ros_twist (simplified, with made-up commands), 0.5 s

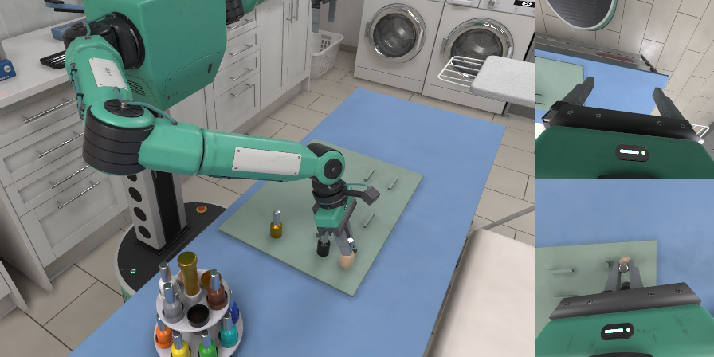R 715 -209 64, 37 3 -93, 8 -100 0, 15. L 338 422 309, 1 0 -100, 0 100 0, 110. Base. Camera 881 -823 721, -41 68 -61, 85 52 1

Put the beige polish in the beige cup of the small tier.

right_twist: {linear: {x: -0.033, y: -0.042, z: 0.172}, angular: {x: 0.00, y: 0.00, z: -0.30}}
right_gripper: {position: 0.000}
left_twist: {linear: {x: 0.000, y: 0.000, z: 0.000}, angular: {x: 0.00, y: 0.00, z: 0.00}}
left_gripper: {position: 0.110}
cmd_vel: {linear: {x: 0.000, y: 0.000}, angular: {z: 0.000}}
